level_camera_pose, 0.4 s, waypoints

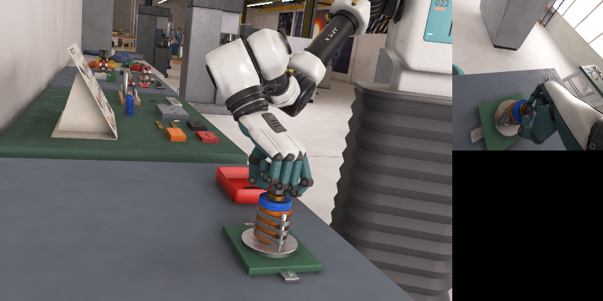R 107 234 654, 0 100 0, 81 0 -58, 14, tips 18 26 106, 17 68 107, 7 43 75, -9 40 66, -21 39 59. Base. Camera 333, 3 25 97, 99 -11 0
R527559413500600500581500442014t500500500i500500500m500500500r500500500l500500500 B500500500

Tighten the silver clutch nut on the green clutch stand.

R527559413501600500597499476012t499500500i501495500m500500499
